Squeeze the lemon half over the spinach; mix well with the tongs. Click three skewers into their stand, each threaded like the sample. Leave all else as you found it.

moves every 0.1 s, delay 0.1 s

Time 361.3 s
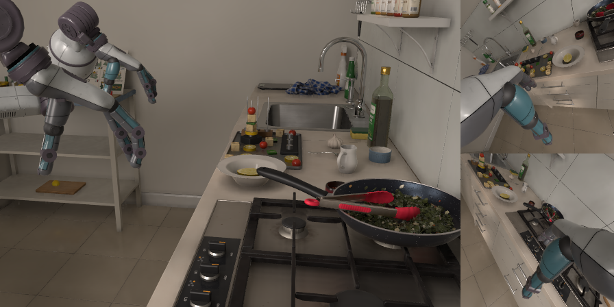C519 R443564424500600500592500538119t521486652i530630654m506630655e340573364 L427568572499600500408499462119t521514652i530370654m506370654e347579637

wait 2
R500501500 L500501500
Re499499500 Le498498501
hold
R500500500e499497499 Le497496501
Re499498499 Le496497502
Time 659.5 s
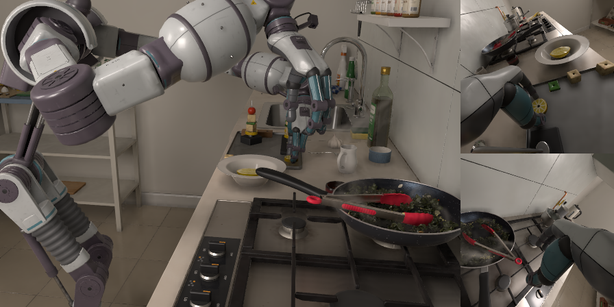C519 R538556461496600498539500408076t521510653i530606655m505606655e432544443 L554618592483598500494499600025t521475653i523415655m509445579e480550688

L500476499t501491499i501507499m500499499e501486504
L500463500t500494499i500504499m500499500
L500453500t500495499m500500502
L499448500m500501503e502473505
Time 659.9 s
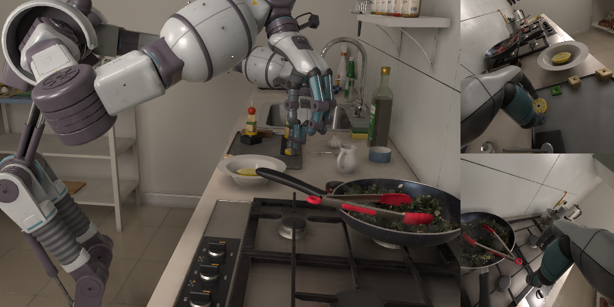C519 R538555461496600498539500408076t521510653i530606655m505606655e432543443 L554606592483599499494500600026t521475653i522414655m509444579e480543690

L500449502500498500500m500501503e501471508
L501455506500495500500t501495499m500501502e498474512
L500467510500490501500t501494499i501506499m500500501
L501474513500487501500t501493499m500500499
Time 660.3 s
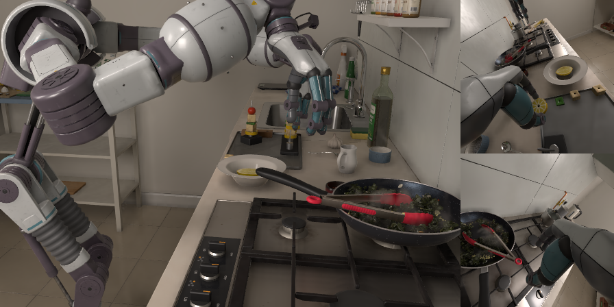C519 R538556461496600498539500408076t521510653i530606655m505606655e432543443 L554586593483599498489500599025t521475653i522414654m509445582e479532695

L500484517500484500500t501492499i501508499m500499498
L501488518500482500500t501491499m500499497
L501491519499481500500t501490498i501509498e486485531
L500492519499481500500
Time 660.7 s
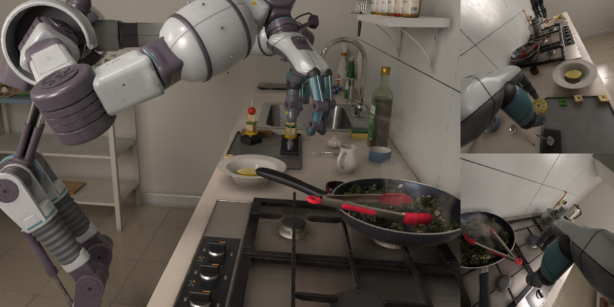C519 R538556461496600498539500408076t521510653i530606655m505606655e432543443 L555579600484598494465500594025t522474653i522414655m509444580e475526707

L500490520500480500500m500500499
L500491519500480500500
L501491519500481500500
L500493518500482500500e486480520
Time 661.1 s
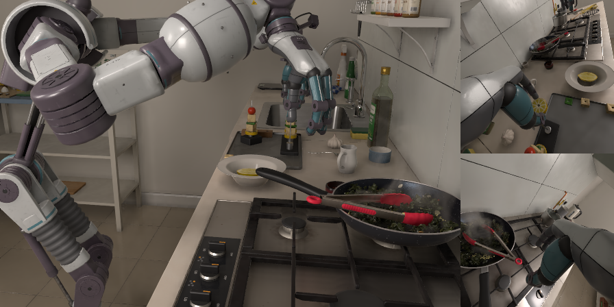C519 R538556461496600498539500408076t521510653i530606655m505606655e432543443 L555576607486598490442500582025t522474653i522414654m509444579e470520715

L500495515500484500500e488481516
L500497512500487500500e491485511
L501500508500492500500
L501501505500495500500
